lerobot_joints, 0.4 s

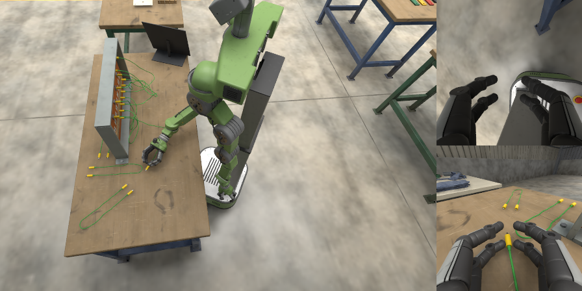R joints -56 3 27 41 97 -28 -1, 340 369 881, 14 94 -31, 99 -15 0, 15, tips 18 -16 145, 18 15 145, -18 14 145, -18 -14 145. L joints -17 -53 36 20 1 -24 -153, -147 275 571, -27 11 -96, 96 1 -27, 40, tips 18 28 147, 18 -28 147, -18 -28 147, -18 28 147. Torso joints 805. Base. Camera -148 787 2112, 12 -48 -87, -93 -37 8
{"right_j1.pos": -55.7, "right_j2.pos": 2.9, "right_j3.pos": 26.7, "right_j4.pos": 41.0, "right_j5.pos": 96.5, "right_j6.pos": -28.1, "right_j7.pos": -0.5, "right_grip.pos": 12, "right_thumb_x.pos": 18.5, "right_thumb_y.pos": -16.4, "right_thumb_z.pos": 144.9, "right_index_x.pos": 18.4, "right_index_y.pos": 14.6, "right_index_z.pos": 144.5, "right_middle_x.pos": -18.4, "right_middle_y.pos": 14.5, "right_middle_z.pos": 144.6, "right_ring_x.pos": -18.4, "right_ring_y.pos": -14.4, "right_ring_z.pos": 144.7, "left_j1.pos": -16.9, "left_j2.pos": -52.7, "left_j3.pos": 35.9, "left_j4.pos": 20.3, "left_j5.pos": 1.1, "left_j6.pos": -23.8, "left_j7.pos": -152.9, "left_grip.pos": 32, "left_thumb_x.pos": 18.4, "left_thumb_y.pos": 27.8, "left_thumb_z.pos": 146.6, "left_index_x.pos": 18.4, "left_index_y.pos": -28.0, "left_index_z.pos": 146.6, "left_middle_x.pos": -18.4, "left_middle_y.pos": -28.0, "left_middle_z.pos": 146.6, "left_ring_x.pos": -18.4, "left_ring_y.pos": 27.9, "left_ring_z.pos": 146.6, "t1.pos": 805.2, "forward.pos": 0.0, "left.pos": 0.0, "turn_left.pos": 0.0}

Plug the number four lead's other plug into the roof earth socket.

{"right_j1.pos": -55.9, "right_j2.pos": 5.9, "right_j3.pos": 21.3, "right_j4.pos": 41.2, "right_j5.pos": 101.1, "right_j6.pos": -27.4, "right_j7.pos": -5.7, "right_grip.pos": 17, "right_thumb_x.pos": 18.5, "right_thumb_y.pos": -19.3, "right_thumb_z.pos": 146.9, "right_index_x.pos": 18.4, "right_index_y.pos": 18.6, "right_index_z.pos": 146.5, "right_middle_x.pos": -18.4, "right_middle_y.pos": 19.5, "right_middle_z.pos": 146.6, "right_ring_x.pos": -18.4, "right_ring_y.pos": -19.4, "right_ring_z.pos": 146.7, "left_j1.pos": -16.9, "left_j2.pos": -52.7, "left_j3.pos": 35.9, "left_j4.pos": 20.3, "left_j5.pos": 1.1, "left_j6.pos": -23.8, "left_j7.pos": -152.9, "left_grip.pos": 32, "left_thumb_x.pos": 18.4, "left_thumb_y.pos": 28.0, "left_thumb_z.pos": 146.6, "left_index_x.pos": 18.4, "left_index_y.pos": -28.4, "left_index_z.pos": 146.2, "left_middle_x.pos": -18.4, "left_middle_y.pos": -28.4, "left_middle_z.pos": 146.2, "left_ring_x.pos": -18.4, "left_ring_y.pos": 28.3, "left_ring_z.pos": 146.2, "t1.pos": 805.2, "forward.pos": 0.1, "left.pos": 0.0, "turn_left.pos": 0.0}
